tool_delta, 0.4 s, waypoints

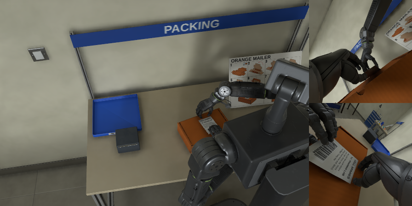R 215 1240 953, 0 100 0, -97 0 -23, 30, tips 12 18 104, 18 61 105, 3 61 105, -10 62 102, -23 63 92. L 253 1219 844, -28 43 86, 13 90 -41, 18, tips 12 -22 104, 17 -53 105, 3 -53 105, -11 -53 102, -23 -55 92. Base. Camera 1327, -4 76 65, 100 5 0

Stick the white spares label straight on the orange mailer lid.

R499499504500500500501t500499500i500500500m499501501r500500500l500500500 L500501497500500500497t501497500i501499501m500500500r500500500l500500500 B500500500
